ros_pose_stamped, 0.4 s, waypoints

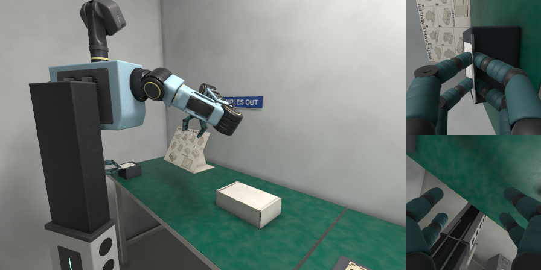R 401 -218 1156, -2 38 -93, 5 -93 -38, 70, tips 18 -43 131, 19 43 131, -19 43 131, -19 -43 131. L 412 311 898, 78 -59 -21, -16 13 -98, 0, tips 19 4 131, 19 -7 131, -19 -6 131, -19 5 130. Base. Camera -570 -636 1337, 92 34 -19, 35 -94 -2
right_pose: {position: {x: 0.4010, y: -0.2180, z: 1.1564}, orientation: {x: -0.981, y: -0.024, z: 0.004, w: 0.191}}
right_gripper: {position: 0.0701}
right_thumb: {thumb_x: 0.0185, thumb_y: -0.0431, thumb_z: 0.1311}
right_index: {index_x: 0.0186, index_y: 0.0432, index_z: 0.1308}
right_middle: {middle_x: -0.0186, middle_y: 0.0429, middle_z: 0.1311}
right_ring: {ring_x: -0.0186, ring_y: -0.0429, ring_z: 0.1313}
left_pose: {position: {x: 0.4121, y: 0.3113, z: 0.8981}, orientation: {x: -0.345, y: 0.696, z: -0.564, w: 0.280}}
left_gripper: {position: 0.0000}
left_thumb: {thumb_x: 0.0187, thumb_y: 0.0043, thumb_z: 0.1306}
left_index: {index_x: 0.0186, index_y: -0.0072, index_z: 0.1307}
left_middle: {middle_x: -0.0186, middle_y: -0.0059, middle_z: 0.1306}
left_ring: {ring_x: -0.0186, ring_y: 0.0055, ring_z: 0.1298}
base: {forward: 0.0000, left: 0.0000, turn_left: 0.000}

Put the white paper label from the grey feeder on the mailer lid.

right_pose: {position: {x: 0.4013, y: -0.2175, z: 1.1565}, orientation: {x: -0.981, y: -0.024, z: 0.004, w: 0.191}}
right_gripper: {position: 0.0569}
right_thumb: {thumb_x: 0.0185, thumb_y: -0.0382, thumb_z: 0.1311}
right_index: {index_x: 0.0186, index_y: 0.0343, index_z: 0.1309}
right_middle: {middle_x: -0.0186, middle_y: 0.0352, middle_z: 0.1311}
right_ring: {ring_x: -0.0186, ring_y: -0.0358, ring_z: 0.1314}
left_pose: {position: {x: 0.4009, y: 0.3158, z: 0.9373}, orientation: {x: -0.345, y: 0.696, z: -0.564, w: 0.280}}
left_thumb: {thumb_x: 0.0187, thumb_y: -0.0075, thumb_z: 0.1246}
left_index: {index_x: 0.0186, index_y: 0.0106, index_z: 0.1214}
left_middle: {middle_x: -0.0186, middle_y: 0.0124, middle_z: 0.1212}
left_ring: {ring_x: -0.0186, ring_y: -0.0092, ring_z: 0.1221}
base: {forward: -0.0001, left: -0.0001, turn_left: 0.000}
